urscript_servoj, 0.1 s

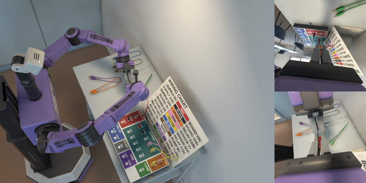R joints 140 23 41 79 23 -72 126, 558 -36 210, 0 71 -70, 100 0 1, 10. L joints 104 30 95 78 -27 -82 -19, 558 -8 194, 0 -70 -71, 100 0 0, 10. Torso joints 554. Base. Camera 256 -811 1454, 22 49 -84, 95 -32 6
servoj([2.4485, 0.4013, 0.7085, 1.3859, 0.3983, -1.2595, 2.2055]) # right
rq_move(227) # right
servoj([1.8193, 0.5280, 1.6502, 1.3655, -0.4787, -1.4336, -0.3294]) # left
rq_move(227) # left
set_torso([0.554])
set_base([0.000, 0.000, 0.0000])

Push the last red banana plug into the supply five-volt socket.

servoj([2.4475, 0.4010, 0.7089, 1.3851, 0.3985, -1.2600, 2.2048]) # right
rq_move(254) # right
servoj([1.8192, 0.5277, 1.6501, 1.3649, -0.4780, -1.4342, -0.3303]) # left
rq_move(186) # left
set_base([0.000, 0.000, -0.0002])
